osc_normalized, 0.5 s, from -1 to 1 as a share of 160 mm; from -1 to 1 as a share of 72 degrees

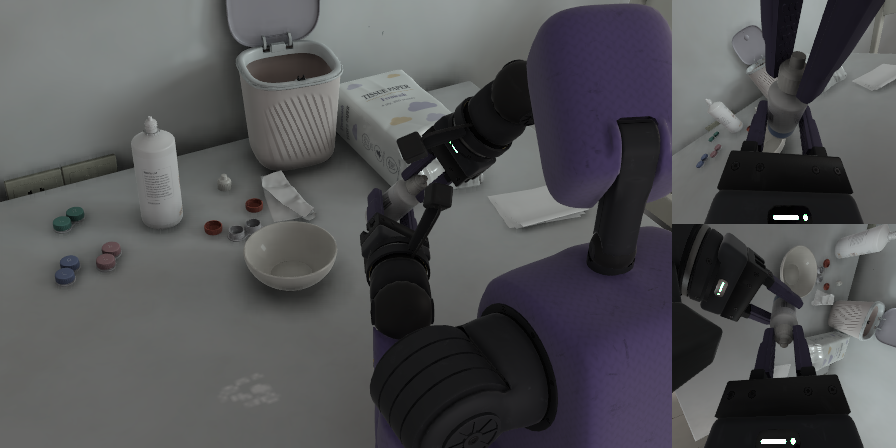R 397 -22 225, 50 34 -80, 80 19 58, 20. L 426 -1 178, 90 -43 4, -34 -77 -54, 34. Camera -421 502 866, 72 -37 -59, -46 -89 0

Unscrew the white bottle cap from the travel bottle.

[-0.002, 0.000, -0.004, 0.014, 0.009, -0.023, -0.03, 0.000, 0.000, 0.000, 0.000, 0.000, 0.000, 0.13]
